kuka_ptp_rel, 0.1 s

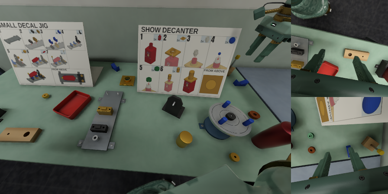R joints 146 81 -110 82 -142 143 -126, 455 -569 992, 0 1 -100, 95 -32 -1, 44. L joints 146 73 -106 128 158 -126 78, 397 318 986, 0 0 -100, 38 93 0, 70. Torso joints 183. Base. Camera 212 -24 1209, 61 -19 -77, -31 -95 0

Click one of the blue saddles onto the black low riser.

R: PTP_REL {A1 -3.00, A2 0.01, A3 0.32, A4 -4.01, A5 2.48, A6 -4.76, A7 -0.74}
